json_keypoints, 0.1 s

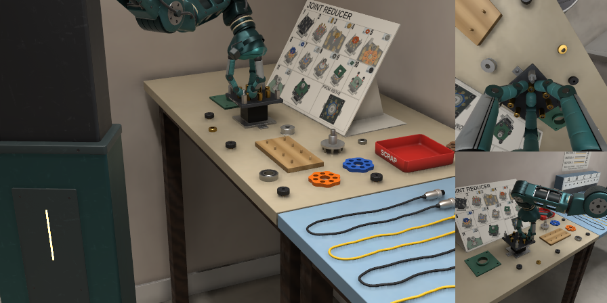R 484 -302 945, -1 0 -100, 71 71 -1, 13, tips 0 -15 152, 13 8 152, -12 7 153. Base. Camera -1222 -441 1477, 92 11 -38, 10 -99 -3
{"arm": {"points": [484.8, -301.8, 1064.5, 472.6, -313.7, 944.6, 495.8, -290.5, 944.4], "thumb": [0.0, -14.8, 152.4], "index": [13.1, 7.6, 152.5], "middle": [-12.2, 7.1, 152.7]}, "base": [0.0, 0.0, 0.000]}

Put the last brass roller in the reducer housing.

{"arm": {"points": [484.9, -301.8, 1073.4, 469.5, -317.1, 953.5, 499.0, -287.4, 953.3], "thumb": [0.0, -19.8, 152.4], "index": [18.1, 10.6, 152.5], "middle": [-18.2, 10.0, 152.7]}, "base": [0.3, 0.0, 0.000]}
